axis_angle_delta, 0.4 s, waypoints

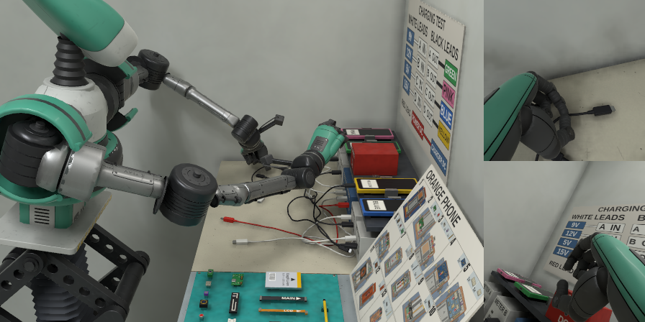R 616 300 187, 39 83 -40, 27 31 91, 7, tips 17 31 106, 18 63 107, 6 43 74, -10 40 66, -21 39 60. L 440 549 8, 36 10 -93, 22 -97 -2, 0, tips 18 -38 106, 20 -50 108, 7 -45 63, -10 -43 56, -22 -41 51. Base. Camera 503 -1185 714, -8 93 -36, 100 8 -2

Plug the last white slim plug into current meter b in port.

right position: 0.0 0.0 0.0; index: 0.0 0.0 0.1; middle: 0.0 0.0 0.0; ring: 0.0 0.0 0.0; little: 0.0 0.0 0.0
left position: -0.8 -0.1 -0.8; rotation: -0.17 0.63 -0.76 0.1; gripper: 0.0; thumb: 0.0 -0.4 -0.2; index: 0.1 0.4 -0.3; middle: 0.0 0.1 0.2; ring: 0.0 0.1 0.1; little: 0.0 0.0 0.0
base: 0.0 0.0 -0.1
